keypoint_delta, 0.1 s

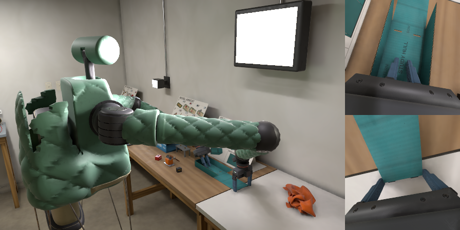R 368 818 1346, 2 100 -3, 85 0 52, 102. L 202 815 1617, 30 82 -49, -85 0 -52, 21. Base. Camera 832, -1 27 96, 100 4 0

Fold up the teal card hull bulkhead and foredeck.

R492496511518500483509499480 L499508499495501498503501503 B500500500
